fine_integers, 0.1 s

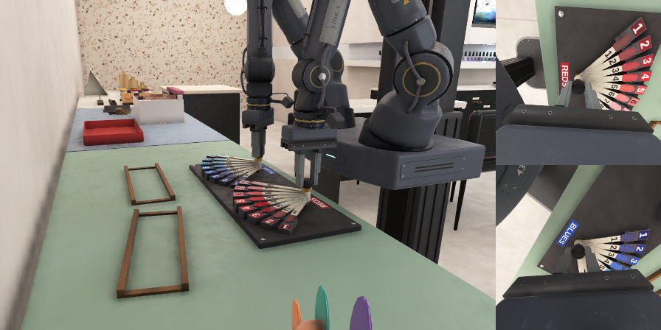R 289 -134 72, 0 0 -100, 73 68 0, 24. L 288 136 70, 0 1 -100, 100 -3 0, 24. Base. Camera 701 832 330, -35 -90 -27, -93 36 1
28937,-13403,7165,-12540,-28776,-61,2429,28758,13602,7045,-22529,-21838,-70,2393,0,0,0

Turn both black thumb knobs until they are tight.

28900,-13438,7146,-18832,-25124,81,39,28811,13520,7011,-26963,-16135,62,7,-2,-13,-1
